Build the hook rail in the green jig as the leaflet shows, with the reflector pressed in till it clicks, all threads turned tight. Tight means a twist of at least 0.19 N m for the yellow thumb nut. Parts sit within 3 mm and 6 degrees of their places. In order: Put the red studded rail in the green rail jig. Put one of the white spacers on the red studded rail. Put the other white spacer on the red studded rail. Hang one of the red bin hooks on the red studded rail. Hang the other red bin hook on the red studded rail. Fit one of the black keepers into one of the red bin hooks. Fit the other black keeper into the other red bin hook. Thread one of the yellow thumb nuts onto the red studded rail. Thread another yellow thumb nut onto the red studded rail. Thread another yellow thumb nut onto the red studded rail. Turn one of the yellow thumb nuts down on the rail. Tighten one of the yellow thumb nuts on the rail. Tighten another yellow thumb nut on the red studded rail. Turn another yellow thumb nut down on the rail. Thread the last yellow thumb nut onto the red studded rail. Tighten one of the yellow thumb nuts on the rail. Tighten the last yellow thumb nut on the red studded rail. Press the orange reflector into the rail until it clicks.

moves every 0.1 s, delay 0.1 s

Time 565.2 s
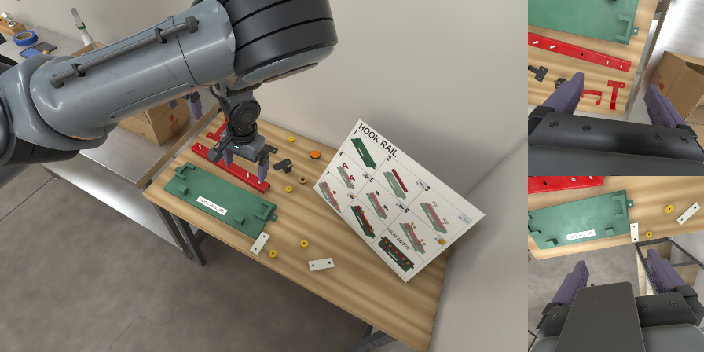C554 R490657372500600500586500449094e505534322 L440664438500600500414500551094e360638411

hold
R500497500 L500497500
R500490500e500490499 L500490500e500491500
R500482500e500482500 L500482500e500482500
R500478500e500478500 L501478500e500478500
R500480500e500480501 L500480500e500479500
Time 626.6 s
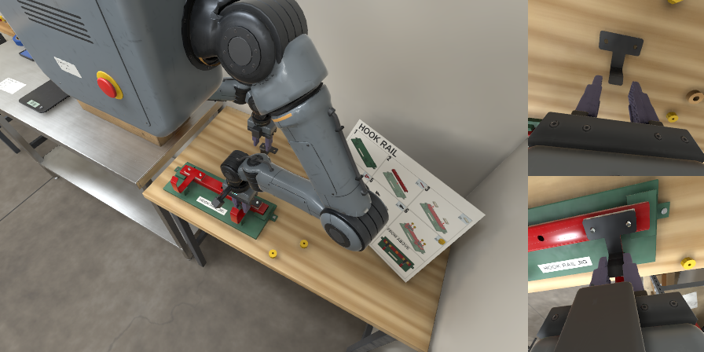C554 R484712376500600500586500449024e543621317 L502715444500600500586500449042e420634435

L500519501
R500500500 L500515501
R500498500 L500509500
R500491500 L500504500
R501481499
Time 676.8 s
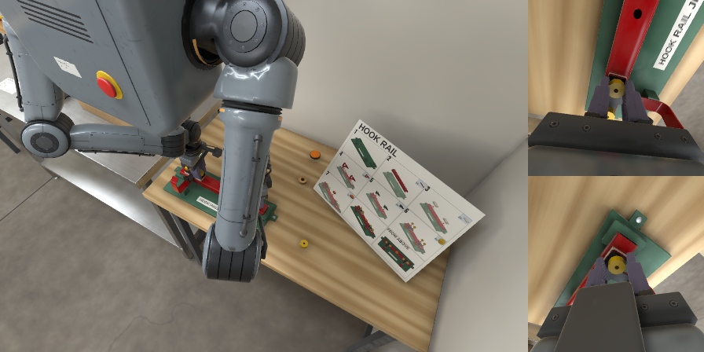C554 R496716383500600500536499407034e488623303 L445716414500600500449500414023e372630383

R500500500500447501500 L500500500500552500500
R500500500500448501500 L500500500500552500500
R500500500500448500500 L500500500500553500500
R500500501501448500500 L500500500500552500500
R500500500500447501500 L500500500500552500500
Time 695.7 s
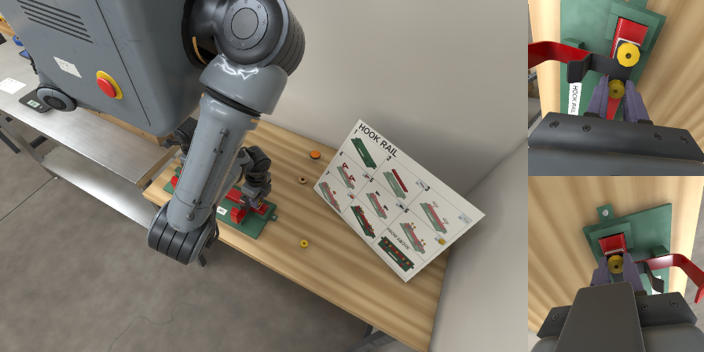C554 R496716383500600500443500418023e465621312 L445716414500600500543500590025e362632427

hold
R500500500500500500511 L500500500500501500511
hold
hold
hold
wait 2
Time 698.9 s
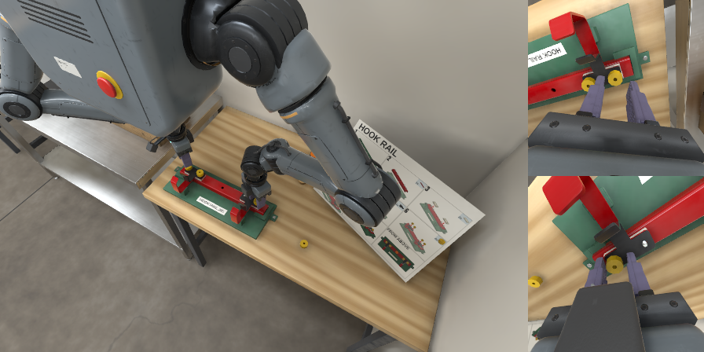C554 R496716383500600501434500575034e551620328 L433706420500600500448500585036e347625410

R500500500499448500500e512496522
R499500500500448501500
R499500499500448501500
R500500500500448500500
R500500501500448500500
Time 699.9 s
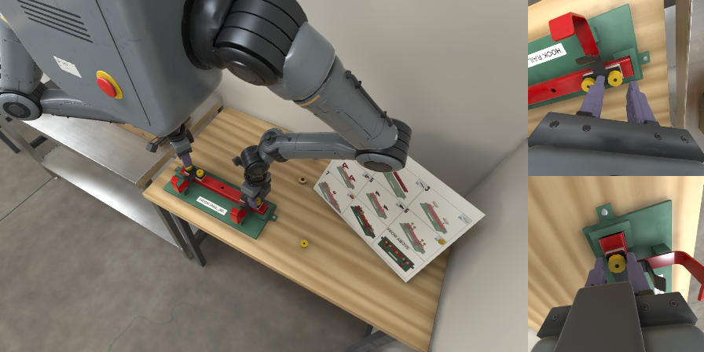C554 R496716383500600500442500418034e563614354 L433706420500600500448500586036e347624410

R500500499500500500500
hold
hold
R500500501500500500466 L501507500
L502514500
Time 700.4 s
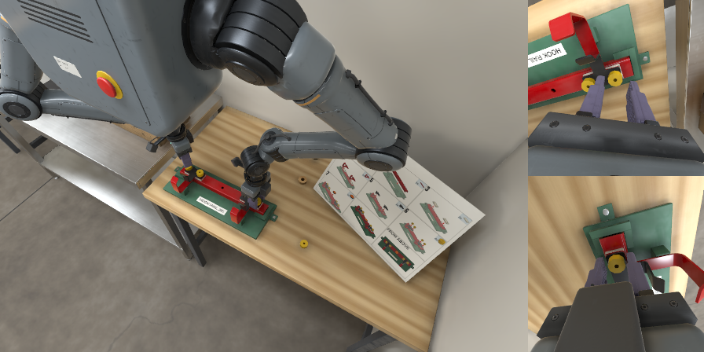C554 R496716383500600500443500418034e563614355 L433707420500600500448500586036e347625410

L502517500
R500500500500503500500 L501517500
R500500500500516500500 L500513500
R500500500500531500500 L500508500
R500500500500541500500 L500504500
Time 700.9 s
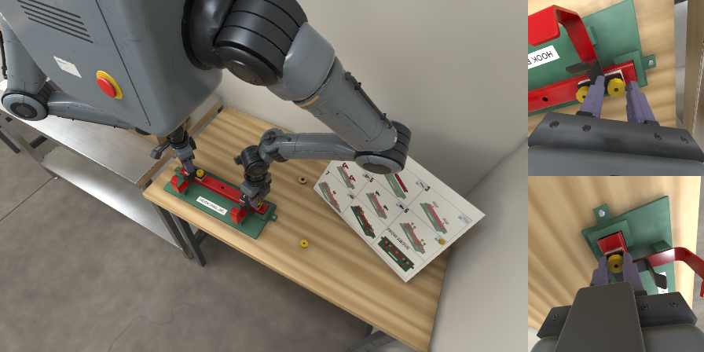C554 R496716383500600500430500429023e563615353 L434714420500600500448500586036e350626411

R500500500500546500500 L500501500
R500500500500548500500
R499500499500549500500
R499500499500549500500e488506473
R499500500500549500500
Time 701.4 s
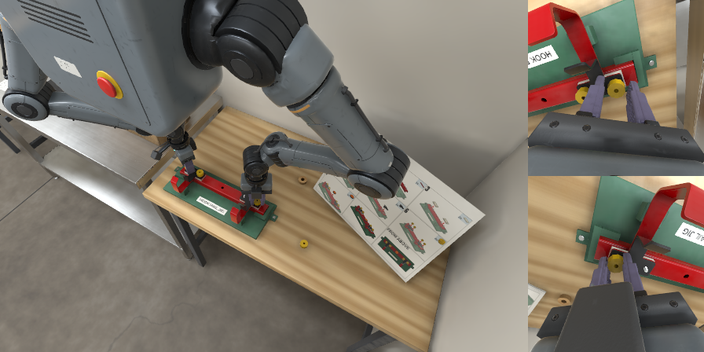C554 R497716383500600499401500511023e558618341 L434715420500600500448500586036e350626412

R499500500500549500500
R498500500500549500500
R498500500500549500500
R498500501500549500500
R498500501500549499500
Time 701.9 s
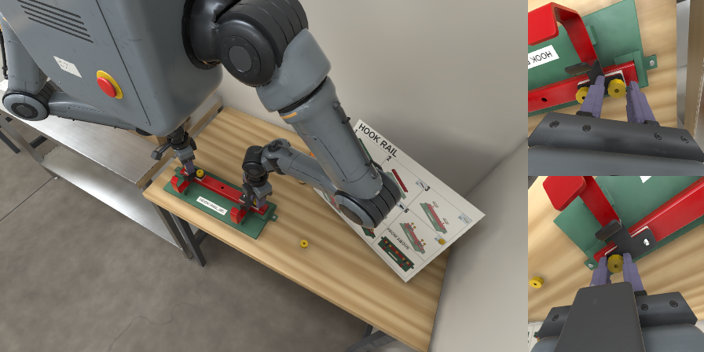C554 R497716383499600500452500588023e551620328 L434715420500600500448500586036e350626412

R498500501500548499500
R498500501500549500500
R498500501500548500500e472505476
R498500501500543500500
R498500501500536500500
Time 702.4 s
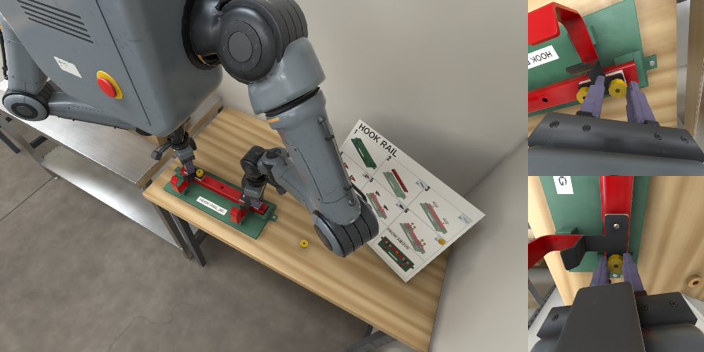C554 R497716383500600500541500591023e538623315 L434715420500600500448500586036e350627412

R498500501500522500500
hold
R498500502500501500500
hold
L500500501500500500464
hold
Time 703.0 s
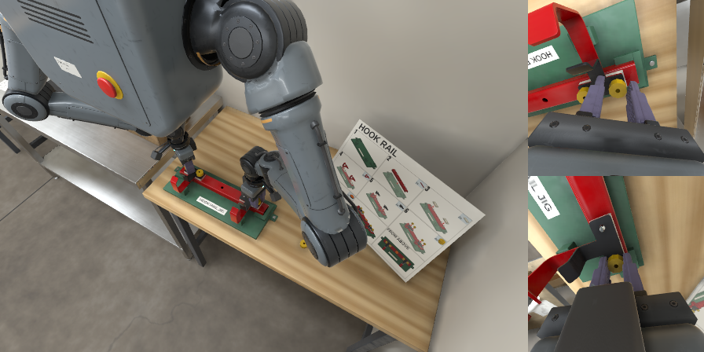C554 R497716383500600500564500577023e532623311 L434715420500600500448500586036e350627412

hold
L499500500
hold
hold
hold
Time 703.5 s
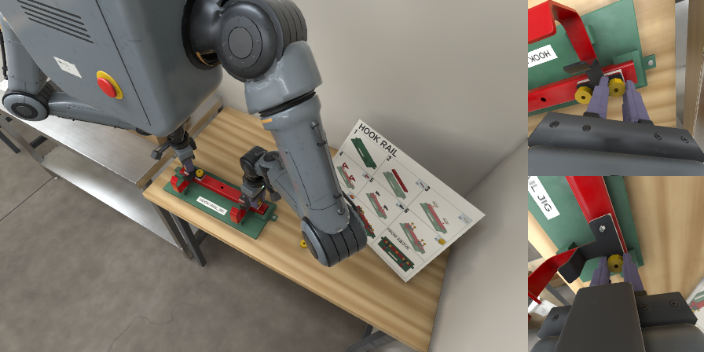C554 R497716383500600500564500577023e533623311 L434715421500600501448500585025e350627412

hold
L500500498499503500500
L501500498499517500500
L501500498500534500500
L501500499500545500500
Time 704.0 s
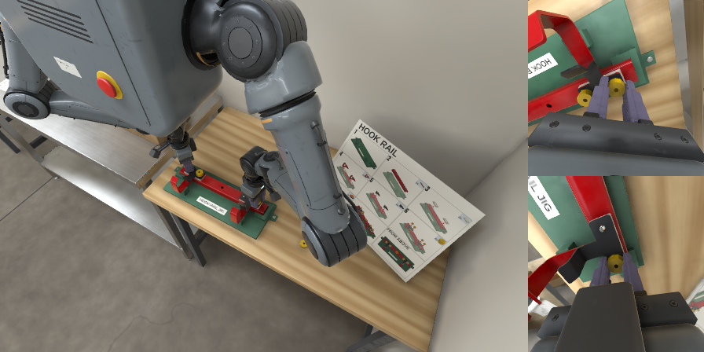C554 R497716383500600500564500577023e533623311 L434715420500600500464500593025e350627413

L501500499500551500500
L501500499500554500500
L501500500500555500500
L501500500500554500500
L501500500500554500500
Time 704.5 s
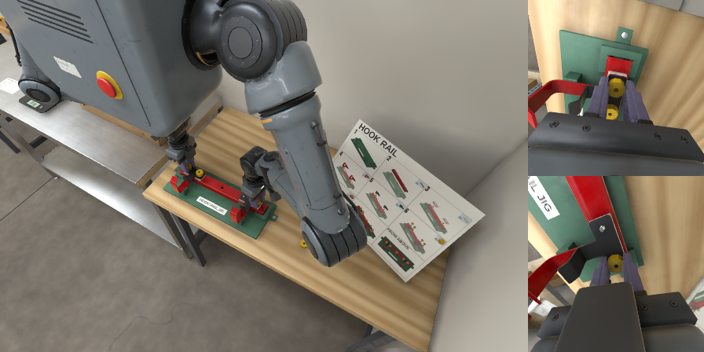C554 R497716383500600500564500577023e533623311 L434715420500600500558500581025e352627429

L501500500500555500500
L501500500500554500500
L501500500500554500500
L501500500500554500500
L501500500500554500500
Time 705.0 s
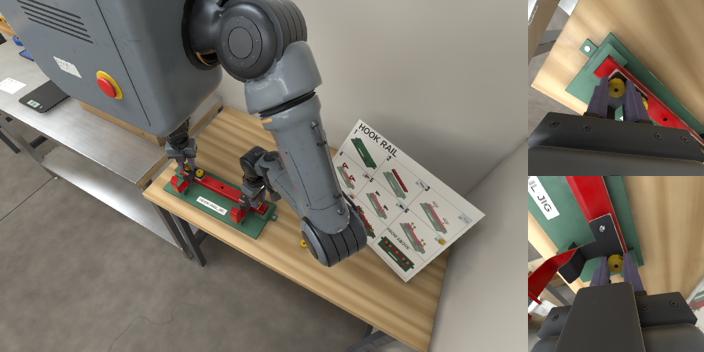C554 R497716383500600500564500577023e533623311 L434715420500600500600500492025e360625447

R498500501500502501500 L502500500500555500500
R498500502500515501500 L502500500500555500500
R498500502500530501500 L502500500500554500500
R498500502500537501500 L502500500500554500500
R499500502500540500500 L502500500500554500500
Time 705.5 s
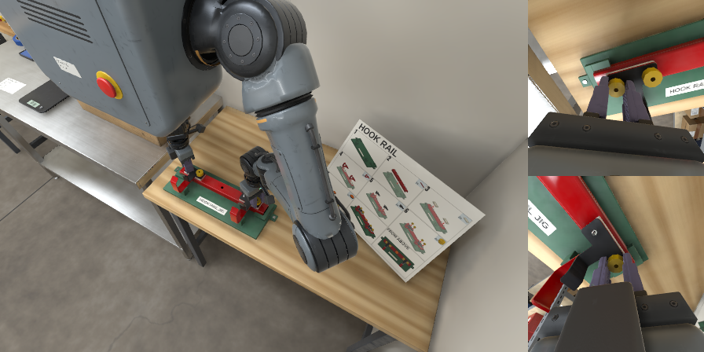C554 R497716383500600500584500554023e528623308 L433715420500600500544500410025e370621462

R499500502500539500500 L502500499500554500500
R499500502501536500500 L502500499500554500500
R500500502501531500500 L502500499500554499500
R500500502501526501500 L502500499499555499500
R500500502500519500500 L502500498500554500500
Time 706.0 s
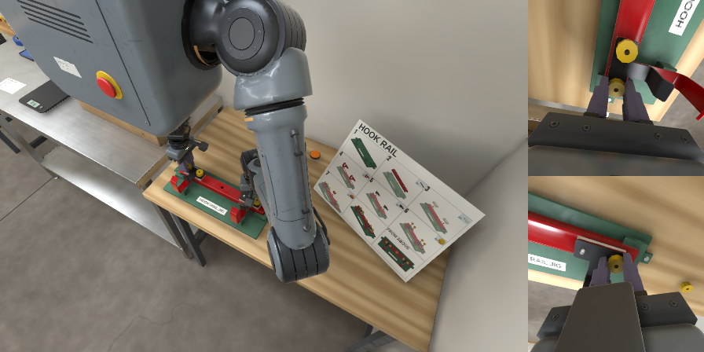C554 R496716383500600500600500494024e516623303 L433715421500600500445500416025e384615474

R500500501500512500500 L502500498500553500500
R500500500500507500500 L502500498499548500500
L501500498499541500500
L501500498499524500500
L501500498499508500500
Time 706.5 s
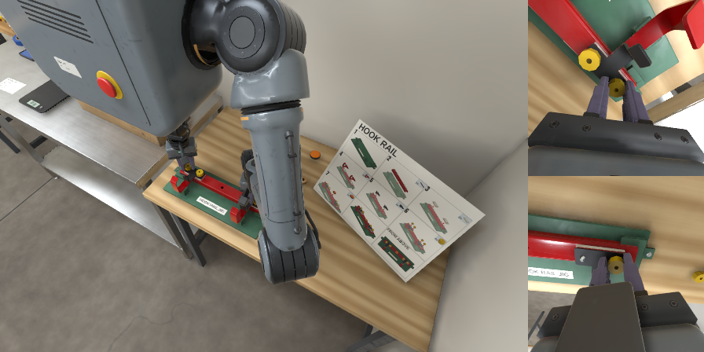C554 R496716383500600499598500479025e512624303 L434715421500600501401500488025e401608481

hold
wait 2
R500500500500500500517 L501500498499500500510
L501500498499500500509
hold
hold
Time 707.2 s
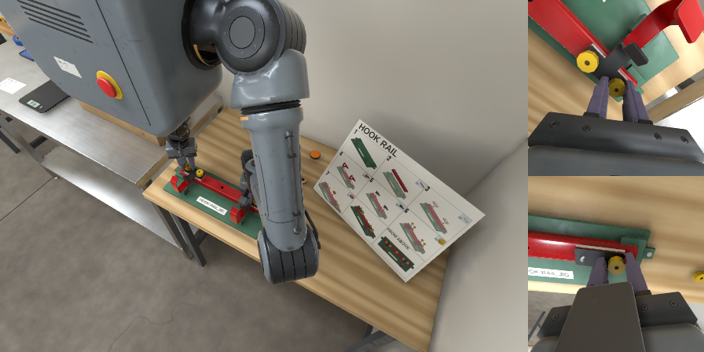C554 R496716383500600500598500478037e512624303 L434715421500600501400500491025e402608481

hold
hold
L500500500500497500500
L500500500500483500500
L499500500500468500500
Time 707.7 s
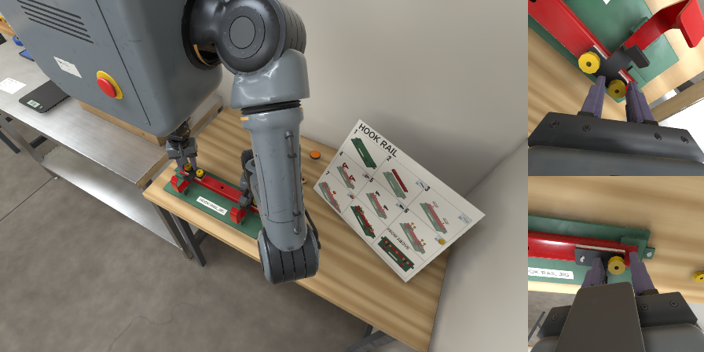C554 R496716383500600499598500478042e512624303 L434715420500600500401500485034e402608481

L499500500500457500500
R500498500 L500500500500451500500
R500491499 L500500500500448500500
R502484498500499500500 L500500500500448500500
R509484492500493500500 L500500500500449500500
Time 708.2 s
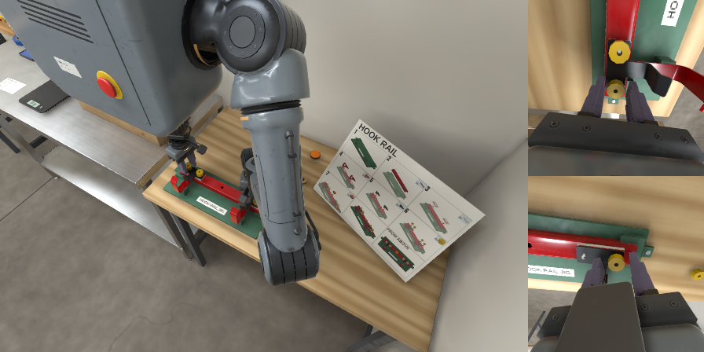C554 R496713383500600500598500479042e512623302 L434715420500600500449500414034e388614475

R516488486500488500500 L500500499500449500500e473512479
R520492481500485500500 L500501499501448500500
R522495480500484500500 L500501500501448500500
R523497481500483500500 L501500500500448500500
R522499481500483500500 L500499500500449500500
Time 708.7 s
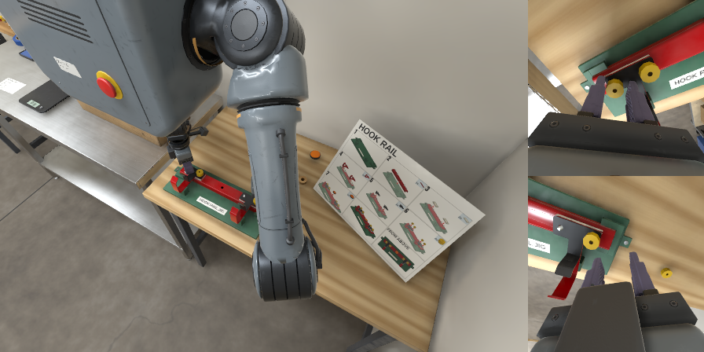C554 R506708374500600500600500504042e510616293 L434715420500600500545500411034e373620464

R522500480500483500500 L500500500501449500500
R522500480500483500500 L501500500500448500500
R523500480500484500500 L501500500500448500500
R522501481500484500500 L500500500501449500500
R522502480500483500500 L500500499501449500500
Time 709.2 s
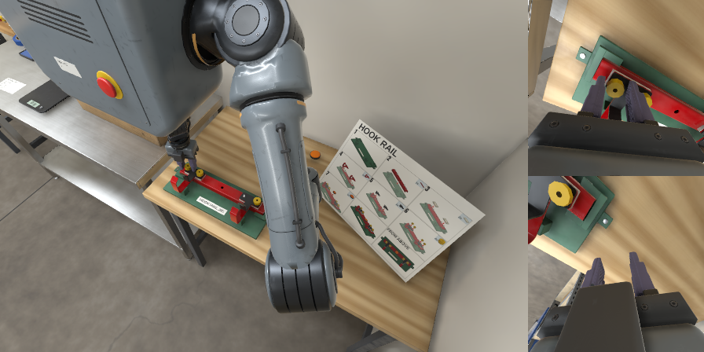C554 R518708363500600500593500536042e515609288 L434715420500600500600500490034e363625451

R522504480500483500500 L500500500500448500500
R522506481500484500500 L501500500500449500500
R522510481500484500500 L500500500501449500500
R519516483500486500500 L500500500501449500500
R514520487500489500500 L500500500500449500500
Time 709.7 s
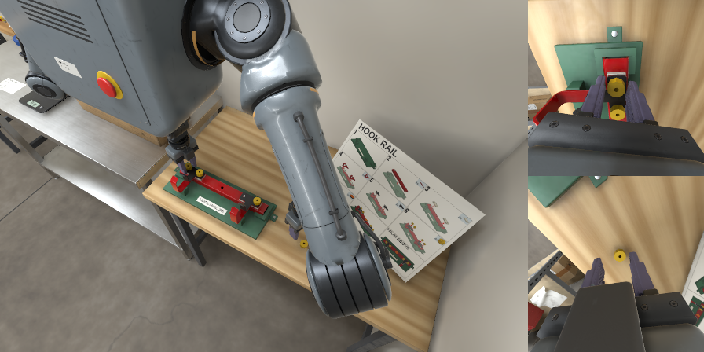C554 R530712352500600500577500564042e529600285 L434715420500600500561500579034e354627434

R508517493500493500500 L500499500500449500500
R504511497 L500499500501449500500
R501506499 L501500500501448500500
L500500501501448500500
L500500500501449500500
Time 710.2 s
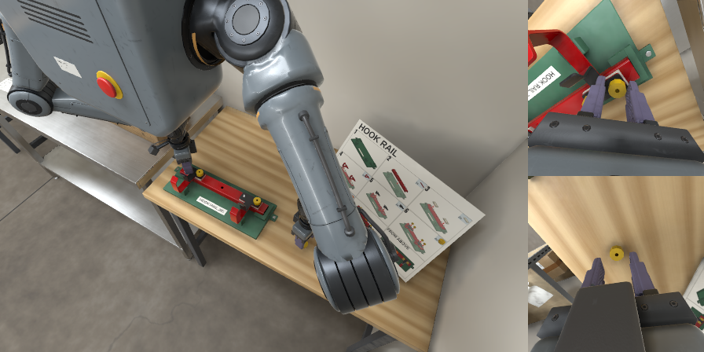C554 R533719349499600500571500570042e532601287 L434715420500600500466500594034e350627416

L501500500500449500500
L501500500500449500500
L500500500501449500500
L500500501501449500500
L500500501501449500500
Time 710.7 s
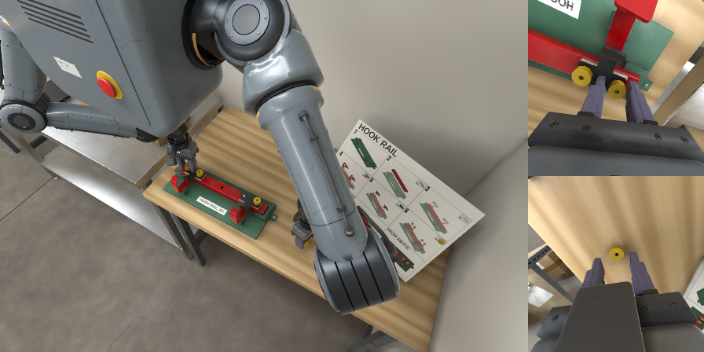C554 R533719349500600500571500570042e532601287 L434715420500600500402500522034e352627401

R500500500 L500500500500449500500
L500500500500449500500
L501500500501449500500
L501500500501450501500e522499475
L500500500500455501500
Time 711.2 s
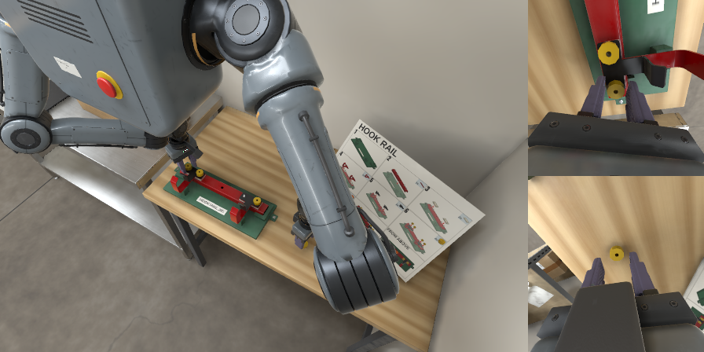C554 R533719349500600500571500570042e532601287 L434715420500600500429500429034e362626383

L500500500500463500500
L500500500501478500500
hold
hold
hold
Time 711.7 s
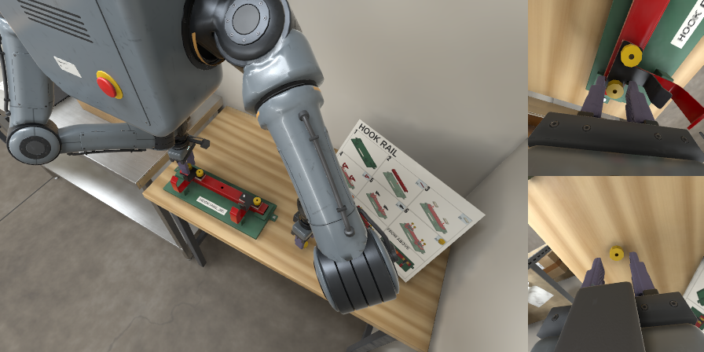C554 R533719349500600500571500570042e532601287 L434715420500600500468500405034e371625373

hold
hold
hold
R500500499
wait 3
R501507500 L500500500500500500466
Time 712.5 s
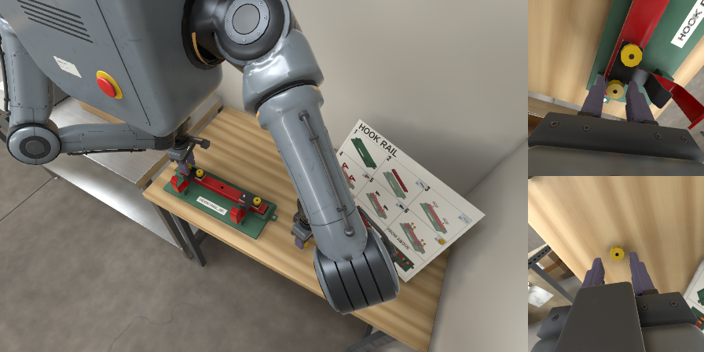C554 R533719349500600500571500570042e532600287 L434715420500600500468500405034e371625373

R501514500
R500517501500500499500
R500518501 L500500500500502500500
R500514500 L500500500499516500500
R500508500 L500500500500533500500e477505524
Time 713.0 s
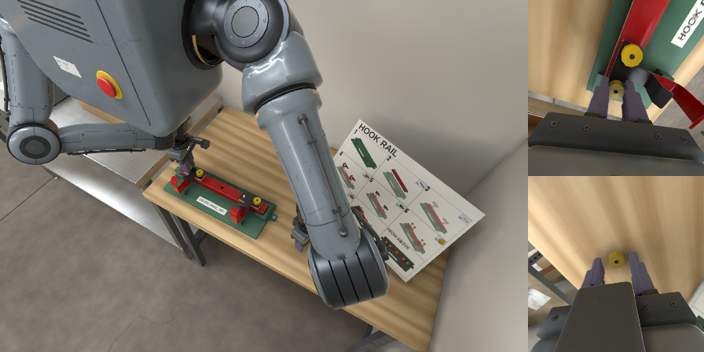C554 R534726349500600500571500570042e531605289 L434715420500600500467500406023e371625373

L500500500500544500500
L500500500500549500500
L500500500500552500500
L501500501500552500500
L501500501500552500500
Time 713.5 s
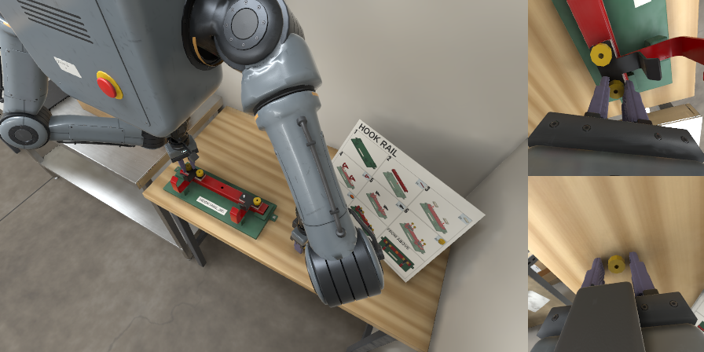C554 R534728349500600500571500570042e530606290 L434715420500600500408500461023e358627388

L501500501500552500500e486500533
L501500501500552500500
L501500501500553500500
L501500500500552500500
L501500500500552500500
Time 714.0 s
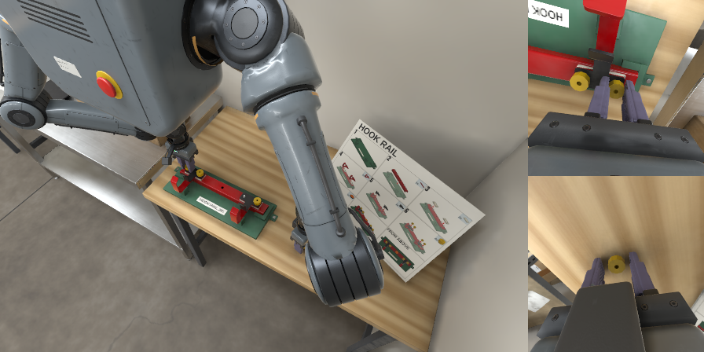C554 R534728349500600500571500570042e530606290 L434715420500600500417500556023e351627405

L501500500500553500500
L502500500500552500500
L502500500500552500500
L502500500500552500500
L502500499500552500500
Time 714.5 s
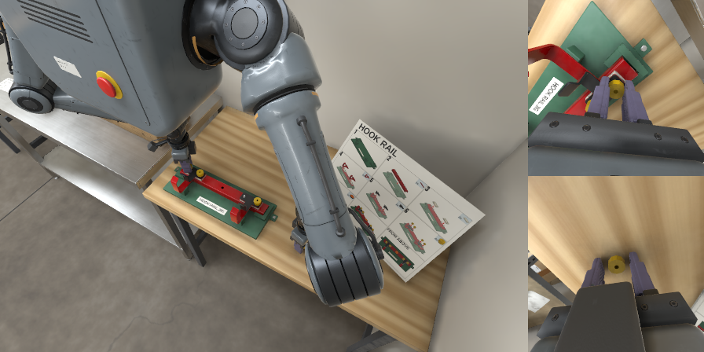C554 R534728349500600500571500570042e530606290 L434715420500600500504500600023e351627420

L502500499500551500500
L502500499500552500500
L502500499500552500500
L502500499500552500500
L501500499500552500500
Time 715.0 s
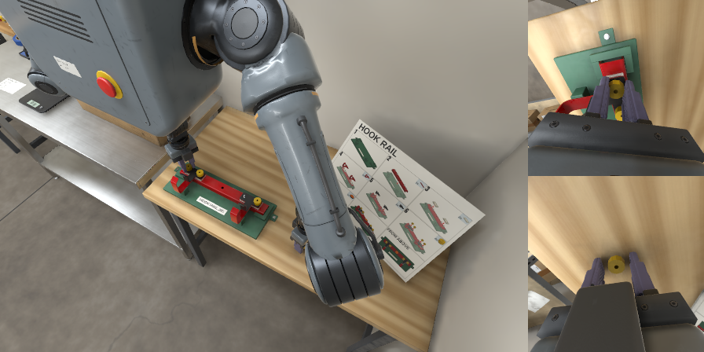C554 R534728349501600500571500570042e530606290 L434715421500600500586500551023e356626438

L501500499500552500500
L501500499500551500500
L500500499500551500500
L500500499500552500500
L500500499500552500500
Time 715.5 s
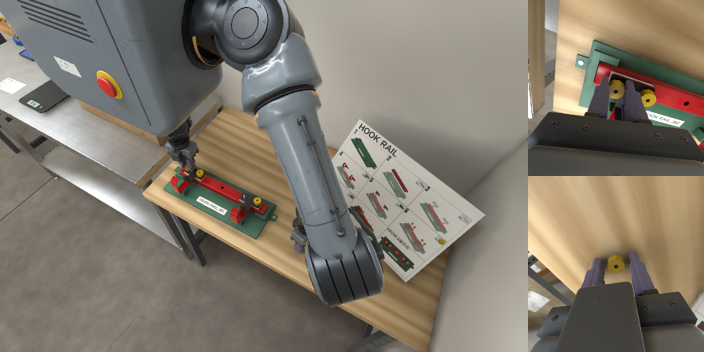C554 R534728349501600500571499570042e530606290 L434715420500600500589500454023e365623455

L499500499500551500500
L499500499500551500500
L499501500500552500500
L499500500500552500500
L499500500500552500500
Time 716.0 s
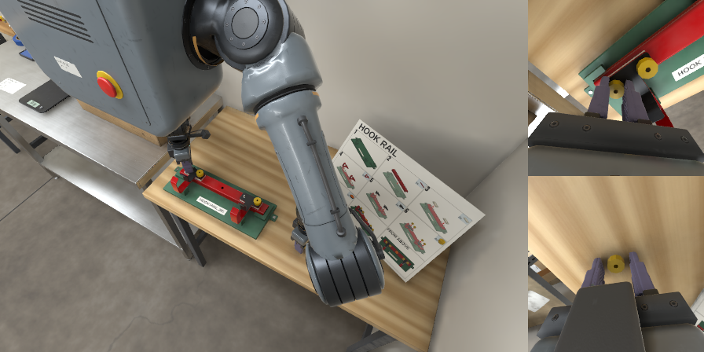C554 R534728349501600500571499570042e530606290 L434715420500600500509500400023e378618468

L499500501500552500500
L499500501500551500500
L499501501500551500500
L499501502500551500500
L500501502500546500500
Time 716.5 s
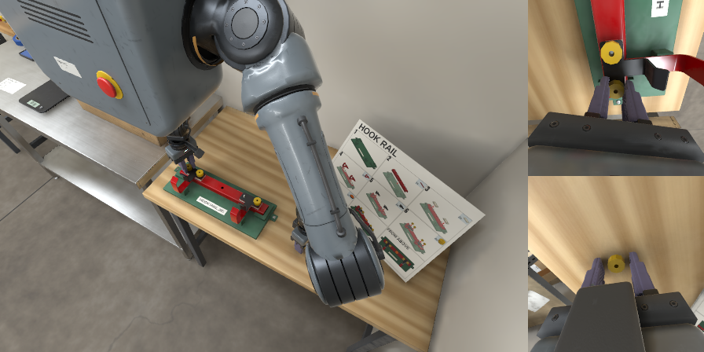C554 R534728349501600500571500570042e530606290 L434715420500600500421500439023e393612478

L500500502500538500500e522491507
L500500502500522500500
L500500501500507500500
hold
hold
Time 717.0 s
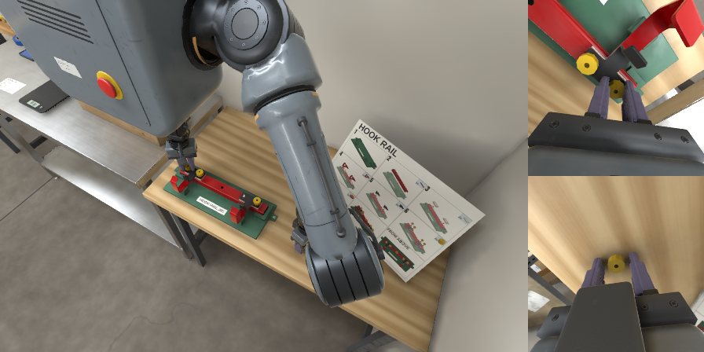C554 R534728349501600500571500570042e530606290 L434715420500600500400500491023e403607481

R500501500500500500460 L501500501500499500511
R500501500500500500460
R500500501500500500460
hold
R500500500500500500467
L500500499
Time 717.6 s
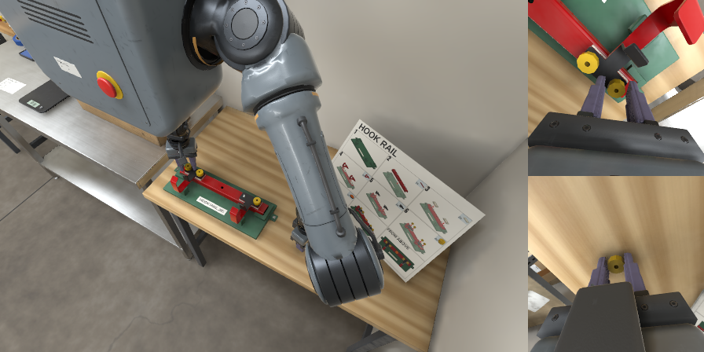C554 R534728349501600500571500570025e530606290 L434716421500600500400500491034e403607481

L500500499500491500500
L500500499500475500500
L500500499500461500500
L500500500500453500500
L500500500500449500500
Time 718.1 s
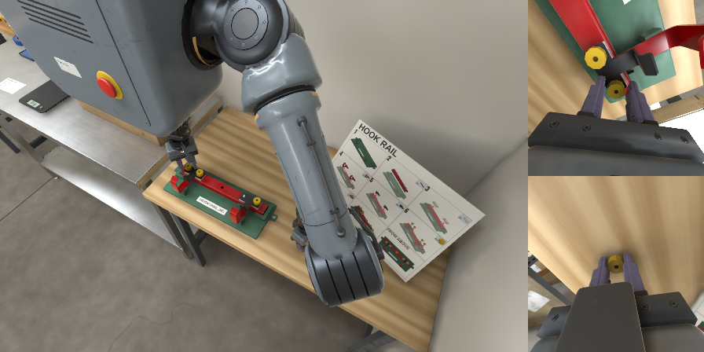C554 R534728349501600500571500570025e530606290 L434715420500600500410500457034e396610479

L500501500500448500500
R500496500 L500501500500448500500
R500488500 L500500500501448500500
R497478502500498500500 L500500500501448500500
R491469507500495500500 L501500500500448500500
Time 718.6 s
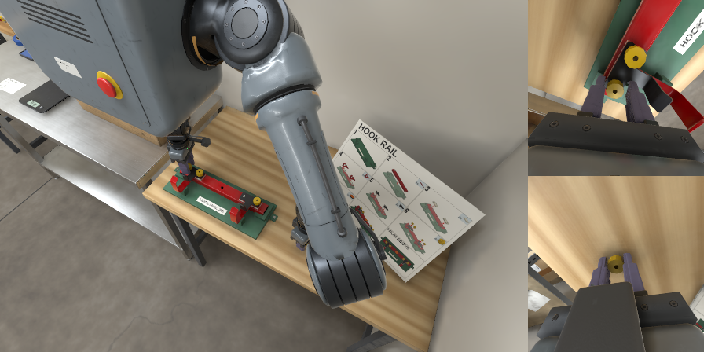C554 R534726349501600500572500570025e531605289 L434716420500600500487500401034e381617471

R482469515499491500500 L500500500500448500500
R472475523499487501500 L500500500500448500500
R466482527500484501500 L499500500500449500500
R465489528500482500500 L500499500501449500500
R465494528500482500500e493521514 L501499500501448500500
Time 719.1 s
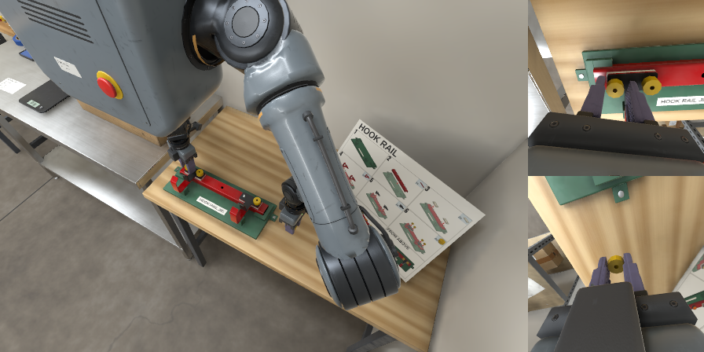C554 R522711359500600500556500583025e534603289 L434716420500600500577500436034e368622459

R465496528500482500500 L500500500500448500500
R465496528500482500500 L499500500500448500500
R465496528501482500500 L501500500500448500500
R465497528501483501500 L501500500501449500500e484504467
R465498528500483501500 L501500500501448500500
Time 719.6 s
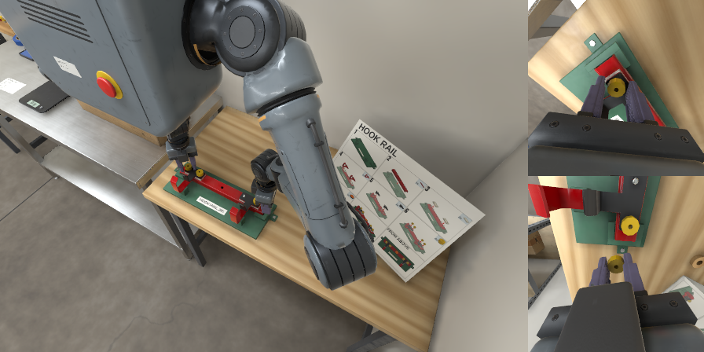C554 R503708375501600500524500597025e532615300 L434716420500600499595500532034e358626443

R466500526500483500500 L500500499500448500500
R471502524500485500500 L500500500500448500500
R479504518500489500500 L501500500501448500500
R486505509500494501500 L500500500501449500500
R495504504500497500500 L501499500501449499500
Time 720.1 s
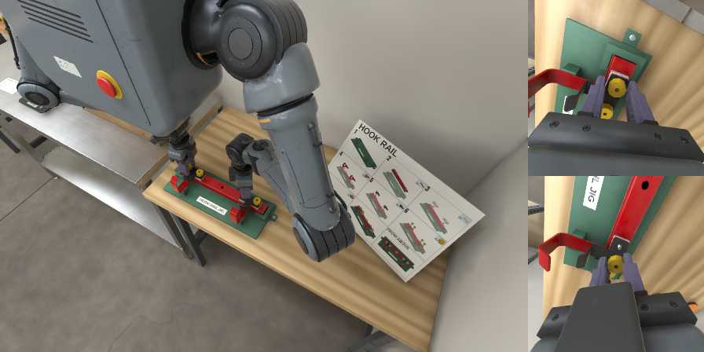C554 R486709388500600500495500600025e529627315 L434716420499600500523500597034e352627424

R499503501 L501499500500449500500
L501500500500449500500
L501500499501448500500
L500500500501449500500
L500500501500449500500
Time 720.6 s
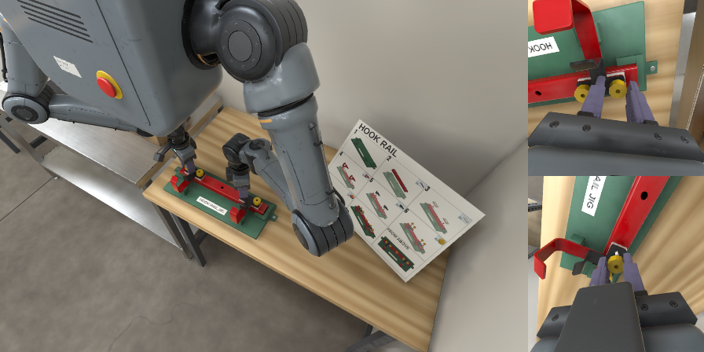C554 R485710389500600500492500600025e529628317 L434716420500600500430500571034e351627408

L500500500500449500500
L501500499501449500500
L501500500501449500500e511501479
L500500500500449500500
L500500501500451501500
